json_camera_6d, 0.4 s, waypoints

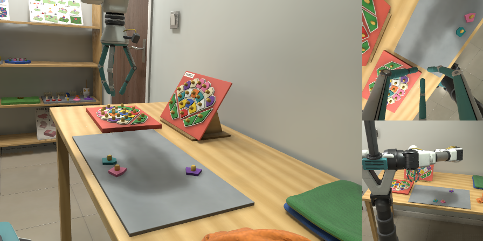R -212 -93 1001, -6 96 26, -87 8 -48, 30, tips 0 -21 199, 19 11 199, -18 11 199. Base. Camera 1125, 6 -96 -26
{"arm": {"position": [-0.212, -0.093, 1.001], "rotation": [0.481, 0.261, -0.837, -0.874, 0.077, -0.479], "gripper": 0.030, "thumb": [0.000, -0.021, 0.199], "index": [0.019, 0.011, 0.199], "middle": [-0.018, 0.011, 0.199]}, "base": [0.000, 0.000, 0.000]}

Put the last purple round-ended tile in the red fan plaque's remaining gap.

{"arm": {"position": [-0.208, -0.091, 0.990], "rotation": [0.482, 0.256, -0.838, -0.874, 0.073, -0.480], "gripper": 0.030, "thumb": [0.000, -0.021, 0.199], "index": [0.019, 0.010, 0.199], "middle": [-0.019, 0.011, 0.199]}, "base": [0.000, 0.000, 0.000]}
